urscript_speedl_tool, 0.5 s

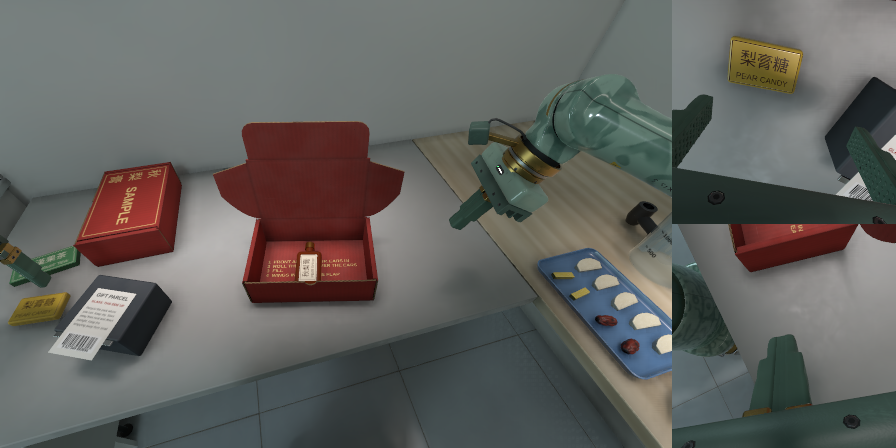R 206 358 330, -42 91 1, -2 -2 100, 0. L -554 424 249, 0 100 0, 99 0 15, 110. Base. Head 0 48. Camera 547, 0 74 67, 100 0 0

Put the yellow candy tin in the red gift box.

speedl(in_tool([0.001, 0.000, 0.000, 0.00, 0.00, 0.00]), a=5) # right
rq_move(255) # right
speedl(in_tool([-0.004, -0.042, 0.058, 0.01, -0.01, -0.02]), a=5) # left
rq_move(0) # left
set_base([0.000, 0.000, 0.000])
set_head([0.00, 0.00])
